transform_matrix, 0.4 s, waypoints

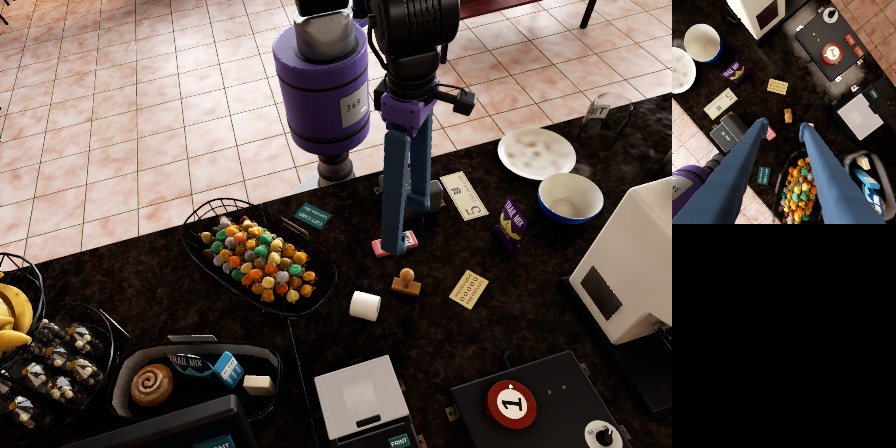R 653 -399 1155, 1 2 -100, 24 -97 -2, 84. Camera 957 -818 1847, -46 38 -80, 72 69 -9
matrix: 0.971 0.240 0.007 0.653 0.240 -0.971 0.018 -0.399 0.011 -0.016 -1.000 1.155; gripper: 0.084

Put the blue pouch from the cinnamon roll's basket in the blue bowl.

matrix: 0.945 0.326 0.000 0.617 0.326 -0.945 0.003 -0.490 0.001 -0.003 -1.000 1.150; gripper: 0.058
